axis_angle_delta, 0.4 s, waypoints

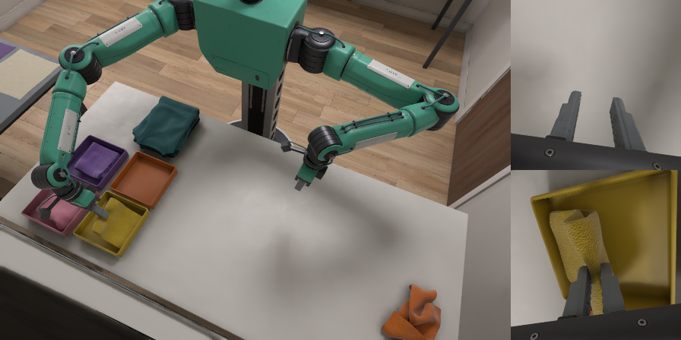R 776 -201 85, 0 42 -91, -1 -91 -42, 12. L 445 363 193, 9 -10 -99, -99 8 -9, 34. Base. Camera 935 379 1049, -47 -17 -86, -40 91 4

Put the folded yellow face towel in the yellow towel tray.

right position: -0.1 -2.2 -1.0; rotation: 1.00 -0.05 0.05 2.6; gripper: 0.9
left position: 0.0 0.0 0.0; rotation: -0.96 -0.26 0.09 0.5
base: 0.0 0.0 0.0
